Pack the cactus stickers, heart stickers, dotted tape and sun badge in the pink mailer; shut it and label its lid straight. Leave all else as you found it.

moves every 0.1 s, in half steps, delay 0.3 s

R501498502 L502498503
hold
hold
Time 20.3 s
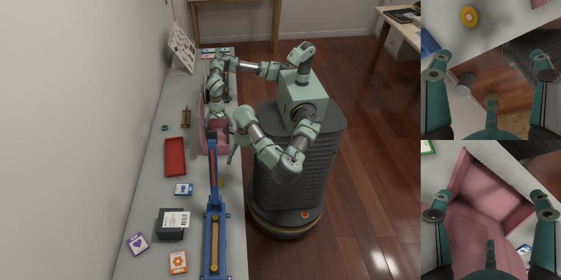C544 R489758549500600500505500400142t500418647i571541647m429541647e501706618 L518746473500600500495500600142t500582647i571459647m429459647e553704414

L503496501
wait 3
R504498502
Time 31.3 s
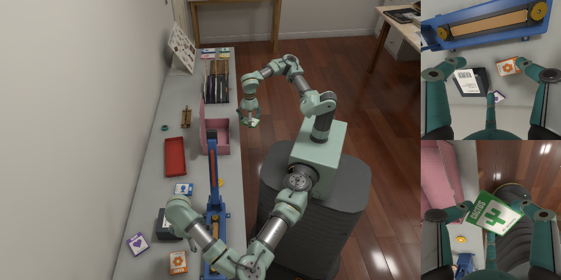C544 R532753540500600497585499447076t500456646i540524646m460524646e588699586 L458753377504599514530512405097t500557647i549472646m451472647e508720329

R504498502 B498518486
B499510492
hold
hold
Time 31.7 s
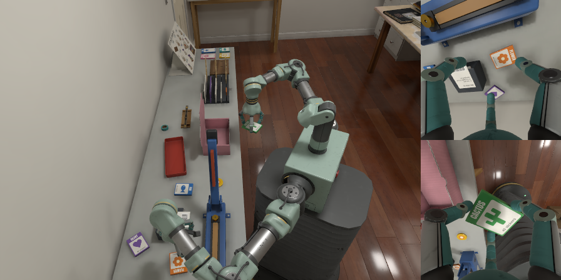C544 R534753531500600497581499442076t500456646i540524646m460524646e593699572 L449753373505599514524512404097t500557647i549472646m451472647e494720322

hold
hold
Rt500504500
hold
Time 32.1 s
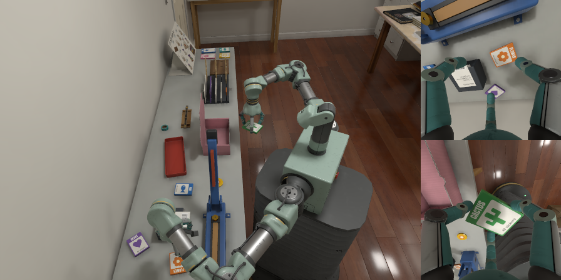C544 R534753531500600497580498441076t500456646i540524646m460524646e594699569 L447752374505599514522512403097t500557647i549472646m451472647e492720321

hold
hold
R469508506500486500500 L463504517498492501500
R434516513501474502500 L424512532494484501500
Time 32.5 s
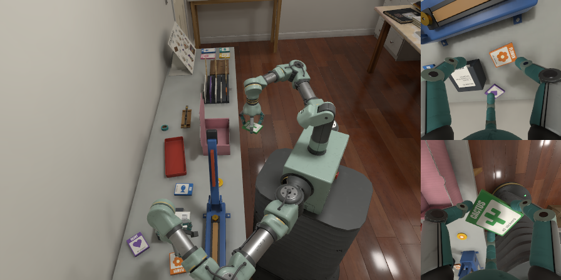C544 R534753530500600497580498441076t500456647i540524646m460524646e594699569 L447753373505599514522512403097t500557647i549472646m451472647e492720321

R408524516503464501500 L393518543491478501500
R400526519503462501500 L385516545491476501500
R404526518503462501500e448502486 L389510543489472502500e430486594
R408524516501462502500e421506472 L393506539489470504500e436474597
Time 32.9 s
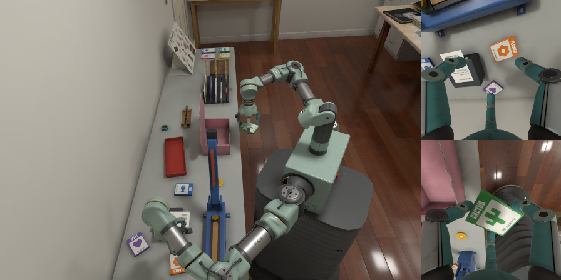C544 R527755532500600498586499449076t500456647i540524646m460524646e589699568 L439754377504599512528511405097t500557647i549472646m451472646e488721325

R411522517501464502500 L403526533489470504500e444486595
R408522516503464501500 L414554527491474505500
R406524517504464502500 L424584521493480504500
R410522515502464503500 L435598515493484504500
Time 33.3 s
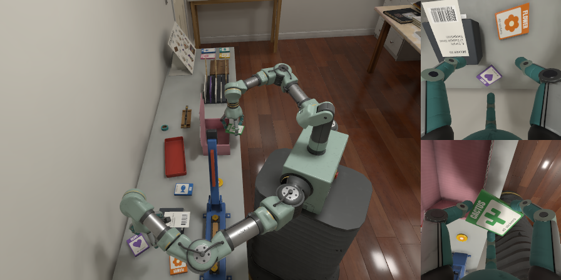C544 R509760535501600498596499471076t500456647i540524646m460524646e576699564 L418757384503600506544504410097t500557647i549472646m451472646e474719342

R439514510501474502500 L442604511495484503500
L450598510495486503500
L470564508
R505496501 L489528504
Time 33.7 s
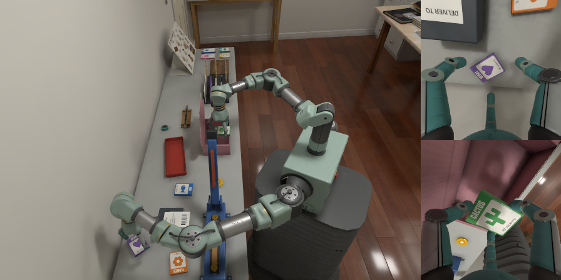C544 R491765538500600500600500493076t500456647i540524646m460524646e561701557 L404772388501600502555501417097t500557647i549472646m451472646e467723356

hold
hold
Rm517497497
R502502499
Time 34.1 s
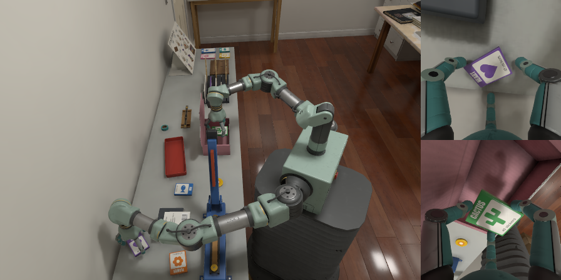C544 R490765538500600500600500496076t500456647i540524646m460524646e558702555 L398784389500600500559500419097t500557647i549472646m451472646e464729365

R499526503
R496552505
R496574505
R499580503
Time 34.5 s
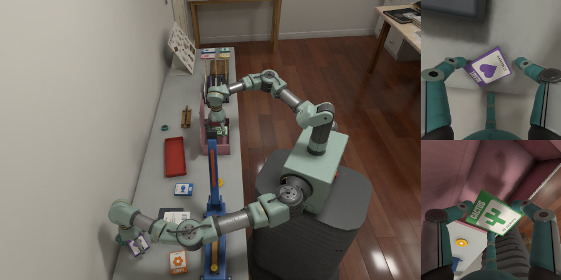C544 R489766538500600500600500496076t500456647i541524646m460524646e558702555 L398784389500600500559500419097t500557647i549472646m451472646e464729365

R503582501
R504576500
R504560500
R503542501t500503499i488497498m512497498
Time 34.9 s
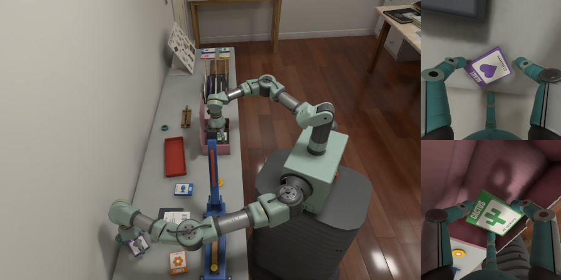C544 R488779539500600500600500496076t500456647i541524646m460524646e557709556 L398784389500600500559500419097t500557647i549472646m451472646e464729365

R503520501t500501500i496499500m504499500
Rt500499500i501500500m499500500
Rt500498500i502501500m498501500
Rt500497500i503502500m498502500
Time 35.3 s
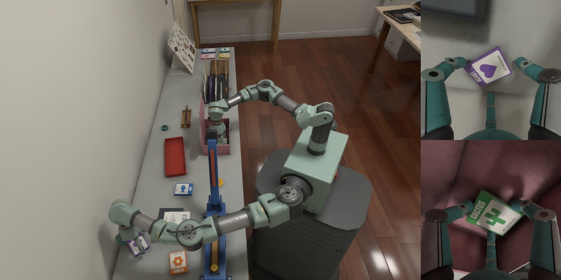C544 R489789539500600500600500496076t500456647i541524646m460524646e556717556 L398784389500600500559500419097t500557647i549472646m451472646e464729365

Rt500495500i503502500m497503500
Rt500496500i503502500m497502500
Ri503502500m496502500
Ri503502500
hold
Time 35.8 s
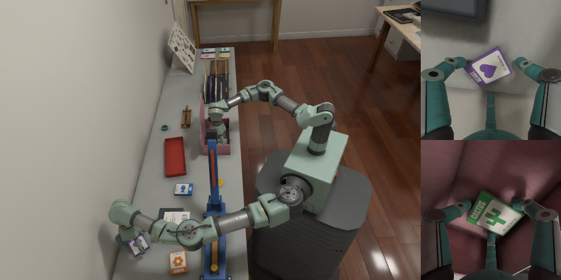C544 R488790539500600500600500496083t500451647i544526646m457526646e556717556 L398784389500600500559500419097t500557647i549472646m451472646e464729365

Rm498501500
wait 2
R504468500i501501501
R507436500
R512398500t500499500i499499500m502499500
R517382497i497497500m502498500
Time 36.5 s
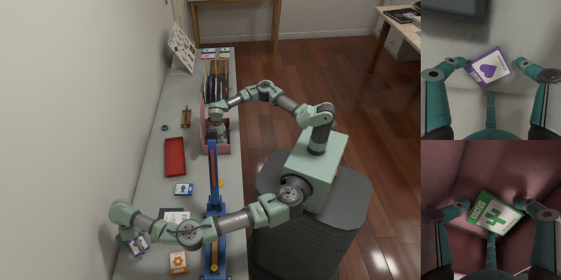C544 R489790539500600500600500496089t500450647i546528646m454528646e556717556 L398784389500600500559500419097t500557647i549472646m451472646e464729365

R520372486t500503500m504497500
R524374470t500502500
R528384449500498500500t500502500i497498500m503498500
R533394430499498498500t500506499i492495499m507495499
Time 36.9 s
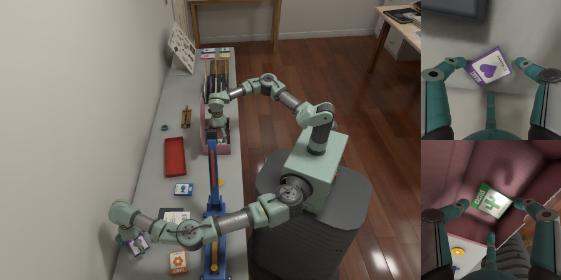C544 R490772539500600500600500496088t500449647i545527647m455527646e558708557 L398784389500600500559500419097t500557647i549472646m451472646e464729365

R539396431499496498500t500503500i496498500m503498500
R544392440t500503500i497498500m504498500
R549392453497498499500t500507499i493496499m508495499
R556398456496498498500t500501500i498499500m502499500
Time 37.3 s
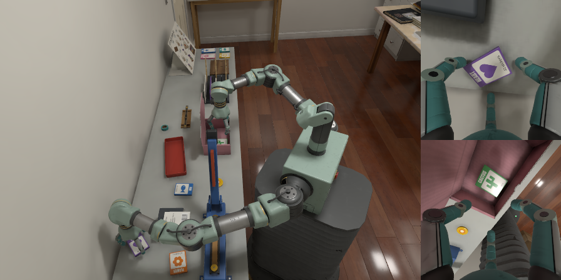C544 R495752529500600500600500497076t500454646i540523646m460523646e561695555 L398784389500600500559500419097t500557647i549472646m451472646e464729365

R559406454496496498500t500505500i493496499m506497500
R558416453t500501501i499499501m500500501
R542444464499496498500t500505499i494496499m506497499
R522472483t500500501i501501501m498501501
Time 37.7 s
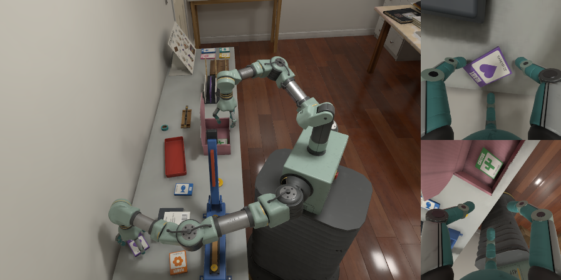C544 R503735521501600499600499498065t500459646i536521646m465520645e566683552 L398784389500600500559500419097t500557647i549472646m451472646e464729365

Rt500499500
hold
Rt500499500i501501500
Ri499499500m501499500 L503498501
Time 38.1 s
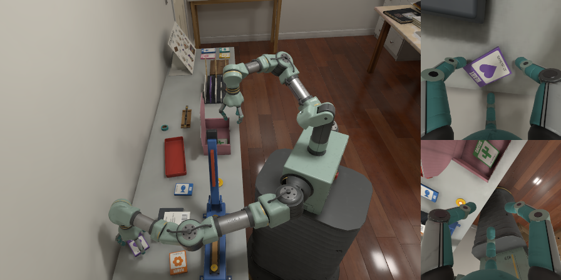C544 R510724514502600498600498501059t500462646i532518646m468519646e570676550 L398784389500600500559500419097t500557647i549472646m451472646e464729365

Rt500504500i494497499m505497499 L501508502
Rt500503500i498498500m503498500 L498520504
Rt500503499i496498499m504498499 L497528506
Rt500501500i501500500m499500500 L498528504
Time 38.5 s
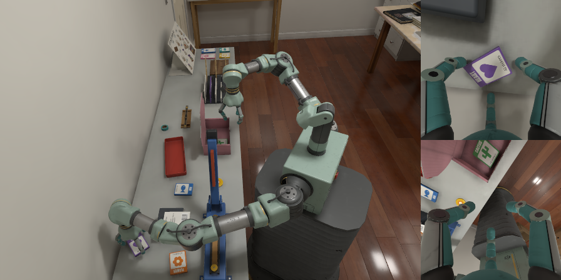C544 R510724514502600498600498501063t500460647i534520647m466520647e570676550 L397784389500600500559500419097t500557647i549472646m451472646e464729365

Rm499500500 L502522503
L504516500
L504508500
hold
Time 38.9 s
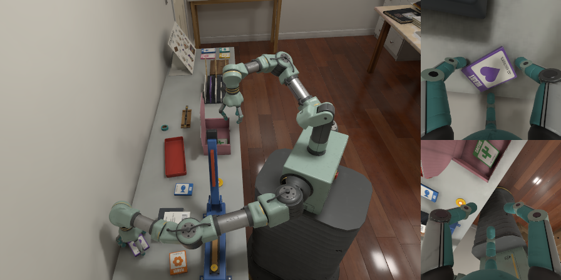C544 R510724514502600498600498501056t500463646i531518646m469518646e570676550 L396789390500600500559500419097t500557647i549472646m451472646e464731368

hold
Lt500496500i496502500m504502500
Lt500489500i490505500m509505500
Lt500497500i495503500m505503500
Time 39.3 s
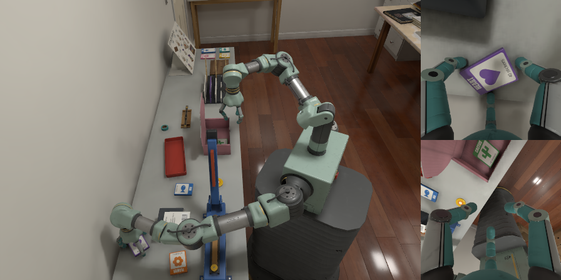C544 R510724514502600498600498501057t500463646i532518646m468518646e570676550 L396791390500600500559500419097t500557647i549472646m451472646e464733368

Lt500495500i491505500m509506500
Lt500489498i485509498m515509498
hold
Lt500489498i485508498m514508498
Lt500491499i486507498m513506498
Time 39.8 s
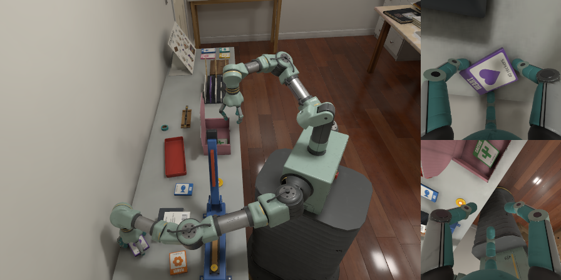C544 R510724514502600498600498501057t500463646i532518646m468518646e569676550 L396791390500600500559500419085t500551647i544475646m456475646e464733368

Lt500494500i489505499m511505499
Lt500496500i492503500m508503500
Lt500498500i494502500m506501500
Lt500499500i495502500m505501500
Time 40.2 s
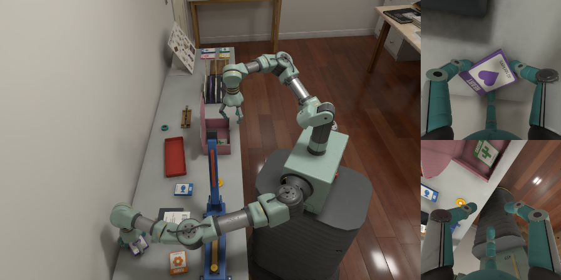C544 R510724514502600498600498501057t500463646i532518646m468518646e569676550 L396791390500600500559501419076t500546646i541477646m460478646e464733368

L504496500t500497500i493503500m507502500
L504476500t500493499i488505498m512505498
L510450497t500491499i485507498m515506498
L528418484503502501500
L551402468505506501500i485507498
L569394455508508502500
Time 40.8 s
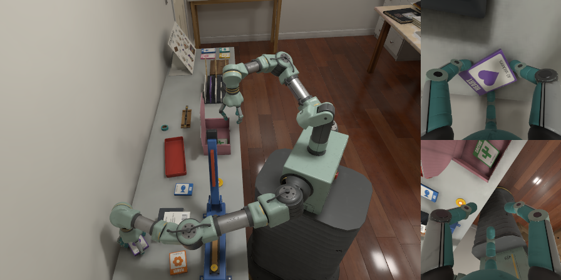C544 R510724514502600498600498501057t500463646i532518646m468518646e569676550 L396789390500600500559500419077t500546646i541477646m460477646e464732368

L576396451511508503500
L576398451513506502500
L573404455513506502500
L552432470i484506498
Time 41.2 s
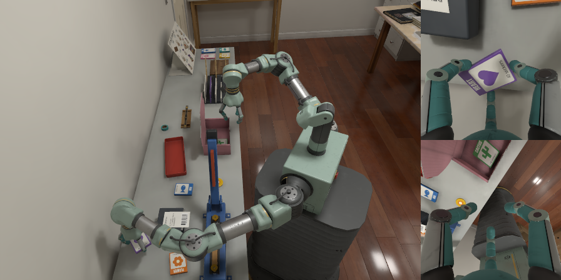C544 R510724514502600498600498501057t500463646i532518646m468518646e570676550 L405772384498600503556504417076t500545646i541477646m460477646e468726354

L527466487
hold
hold
Li484506497m516505497
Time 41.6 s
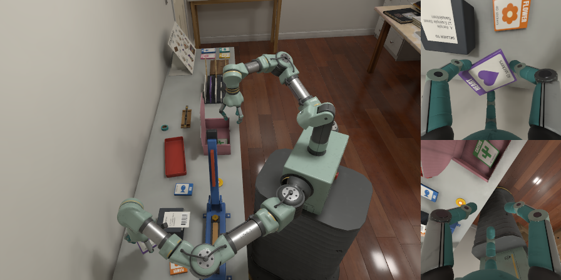C544 R510724514502600498600498501057t500463646i532518646m468518646e570676550 L416758377497599510554510416076t500545646i541477647m460477646e476720338

hold
B500497504
B499492511
Li485505497 B498485520
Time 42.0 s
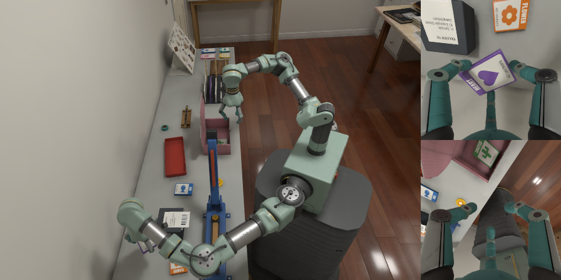C544 R510724514502600498600498501057t500463646i532518646m468518646e569676550 L416758377498599510554510416076t500545647i541476647m460477646e477720338

B498479528
R506498503 B497474536
B497468543
B497463550
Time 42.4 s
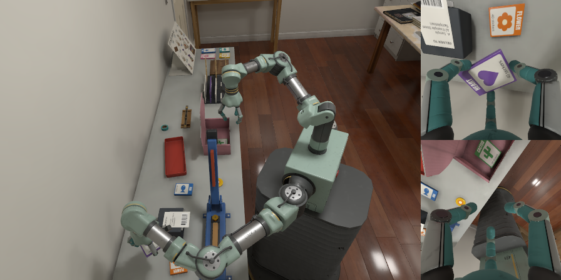C544 R509724514502600498600498505057t500463646i532518646m468518646e568676552 L421758373497599510557510418076t500545647i541476647m460477646e481720337

B497458557
B496454563
B496450568
B497447573
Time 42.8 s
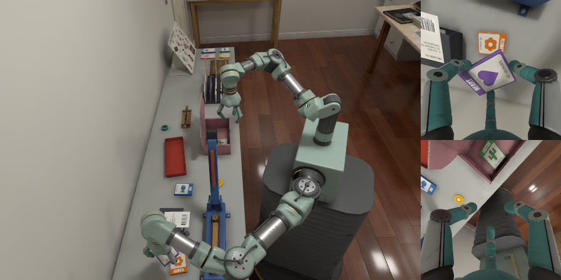C544 R508724514502600499599498516057t500463646i532518646m468518646e561676559 L436758364496599510566510425076t500545647i541476646m460477646e501720335

B497444577
Lt500494499i484505497m516505497 B496441580
B496439582
B497438584
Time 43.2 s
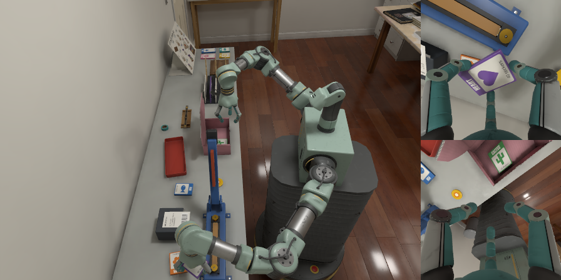C544 R504724514502600499592498538057t500463646i532518646m468518646e547676569 L468757351494599508581510442076t500545647i541476646m460477646e534720337

B497438585
B497438585
B497439584
B497440582
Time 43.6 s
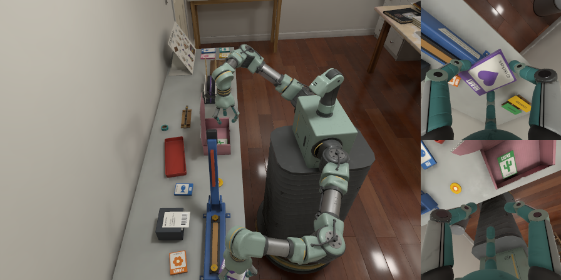C544 R500724512503600500580498560057t500463646i532518646m468518646e529676576 L505757346492599507593510464076t500545647i541476646m460477646e571720348

B496442579
B496445576
B496448572
B497451567
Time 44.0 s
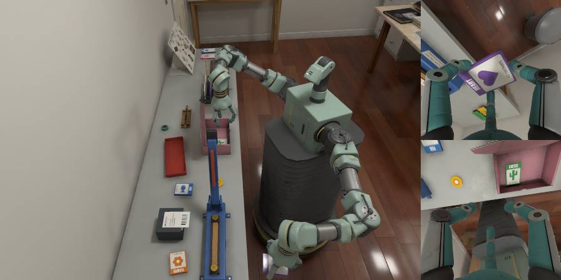C544 R496724510503600500563498578057t500463646i532518646m468518646e509676578 L542758350491599505599510488076t500545647i541476646m460477646e606720369

B497455561
B497459555
B497464549
B497470542
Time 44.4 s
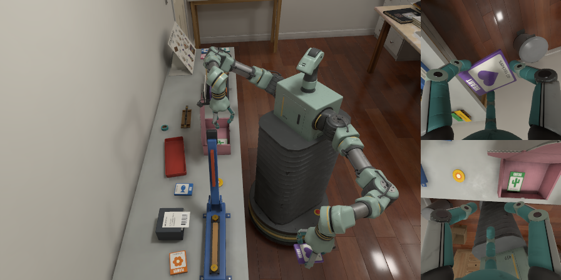C544 R494724507502600501546498589057t500463646i532518646m468518646e491676577 L572758360490599502599510509076t500545647i541476646m460477646e631720393

Lt500495499i484504497m516504497 B497476534
B498481526
B499487518
B499493509
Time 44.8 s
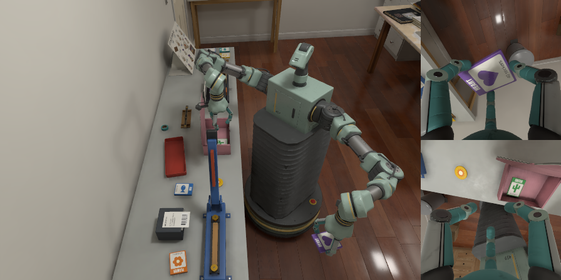C544 R492724505502600501533498594057t500463646i532518646m468518646e479676573 L590757371490599501597510522076t500545647i541476646m460477646e646720412

hold
hold
Lm516504497
hold
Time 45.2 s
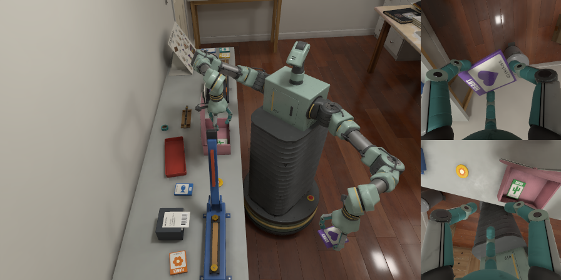C544 R492724505502600501529498596057t500463646i532518646m468518646e475676571 L595758374490599501596510527076t500545646i541476646m460476646e650720421

hold
hold
hold
hold
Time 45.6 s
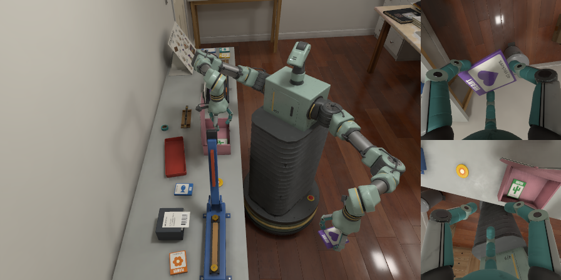C544 R492724504502600501529498596057t500463646i532518646m468518646e475676572 L596758374490599501596510526076t500545646i541476646m460476646e650720421

R475470528500514500500
R448444558500530500500
R428424579498540501500
R424424583498542501500
R423432582501542502500
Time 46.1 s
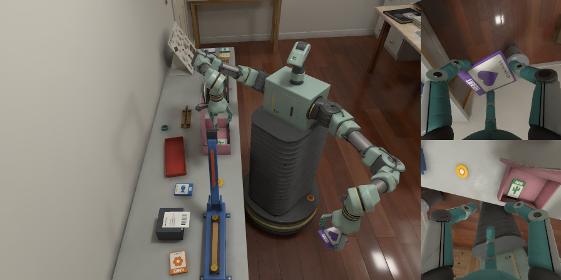C544 R491723505502600502530498595057t500463646i532518646m468518646e475676573 L595758374490599501596510526076t500545646i541476646m460476646e650720421

R422446580501542502500
R420470581501542502500
R416494583501540502500
R412522583501534502500
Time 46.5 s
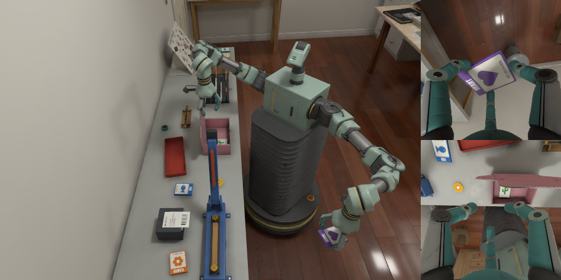C544 R477710519502600500554499584057t500463646i532518646m468518646e477670587 L595757374490599500596510526076t500545646i541476646m460476646e650720421

R413546581501530502500
R418566573501526502500
R423580567501524502500
R426588564501522502500
